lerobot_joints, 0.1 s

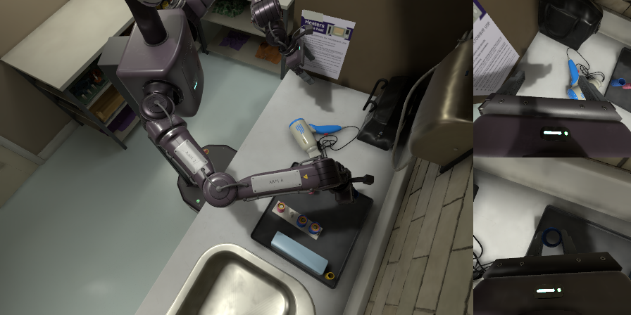R joints 70 47 -68 66 -59 -21 -83, 699 -347 986, 50 0 -87, -1 -100 0, 34. L joints 117 34 -105 115 -72 -19 -13, 554 88 1151, 64 -4 -77, -6 -100 0, 110. Torso joints 801. Base. Camera 428 -661 1907, -15 44 -89, 99 8 -12
{"right_j1.pos": 70.0, "right_j2.pos": 47.2, "right_j3.pos": -68.3, "right_j4.pos": 65.9, "right_j5.pos": -59.1, "right_j6.pos": -21.2, "right_j7.pos": -83.4, "right_grip.pos": 31, "left_j1.pos": 117.4, "left_j2.pos": 33.7, "left_j3.pos": -104.9, "left_j4.pos": 115.1, "left_j5.pos": -72.0, "left_j6.pos": -18.6, "left_j7.pos": -13.2, "left_grip.pos": 100, "t1.pos": 801.1, "forward.pos": 0.0, "left.pos": 0.0, "turn_left.pos": 0.0}

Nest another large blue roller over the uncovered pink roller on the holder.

{"right_j1.pos": 70.4, "right_j2.pos": 52.5, "right_j3.pos": -66.2, "right_j4.pos": 74.4, "right_j5.pos": -64.0, "right_j6.pos": -21.8, "right_j7.pos": -79.1, "right_grip.pos": 28, "left_j1.pos": 117.5, "left_j2.pos": 33.6, "left_j3.pos": -104.9, "left_j4.pos": 115.2, "left_j5.pos": -72.1, "left_j6.pos": -18.5, "left_j7.pos": -13.1, "left_grip.pos": 100, "t1.pos": 801.0, "forward.pos": 0.0, "left.pos": 0.0, "turn_left.pos": 0.0}
